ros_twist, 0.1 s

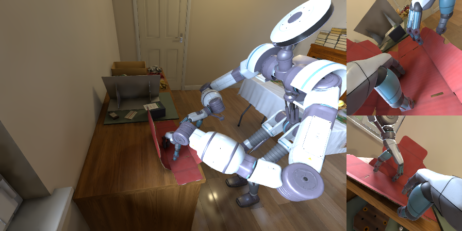R 625 -38 46, 41 3 -91, 91 6 41, 42, tips 21 25 154, 29 88 155, 5 88 154. L 760 85 23, 12 2 -99, -25 97 -1, 85, tips 21 -5 154, 29 -110 155, 6 -110 155. Base. Camera 926 737 726, -21 -80 -56, -97 23 4

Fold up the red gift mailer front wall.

right_twist: {linear: {x: 0.074, y: 0.011, z: 0.057}, angular: {x: -0.04, y: 0.21, z: 0.00}}
right_gripper: {position: 0.040}
right_thumb: {thumb_x: -0.002, thumb_y: 0.011, thumb_z: 0.002}
right_index: {index_x: 0.000, index_y: 0.000, index_z: 0.000}
right_middle: {middle_x: 0.000, middle_y: 0.000, middle_z: 0.000}
left_twist: {linear: {x: 0.000, y: 0.000, z: 0.000}, angular: {x: 0.00, y: 0.00, z: 0.00}}
left_gripper: {position: 0.085}
left_thumb: {thumb_x: 0.012, thumb_y: -0.009, thumb_z: -0.005}
left_index: {index_x: 0.000, index_y: 0.000, index_z: 0.000}
left_middle: {middle_x: 0.000, middle_y: 0.000, middle_z: 0.000}
cmd_vel: {linear: {x: 0.000, y: 0.000}, angular: {z: 0.00}}
